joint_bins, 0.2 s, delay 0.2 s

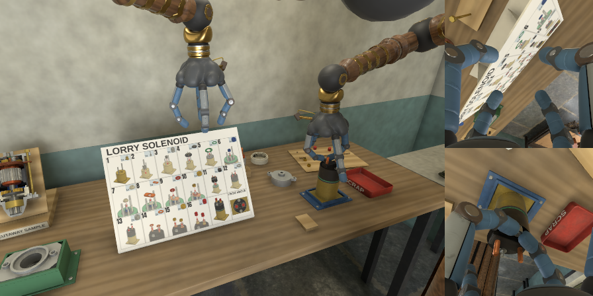R joints 28 78 -114 124 -112 81 27, 439 -28 138, -3 -6 -100, -27 -96 7, 7, tips 0 -12 162, 132 0 169, -1 14 163, -131 0 169. L joints 78 98 -99 129 -90 78 -49, 505 385 319, 0 0 -100, -17 -99 0, 83, tips 0 51 179, 52 0 179, 0 -51 178, -52 0 179. Torso joints 456. Base. Camera -191 553 569, 86 -28 -43, -32 -95 -3

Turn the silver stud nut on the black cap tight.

131 129 126 133 122 124 108 12 128 125 130 128 128 128 127 134 132 127 128 127 128 128 128 128 128 128 128 109 128 128 128 128 128 128 128 128 128 128 128 128 128 128 128 128
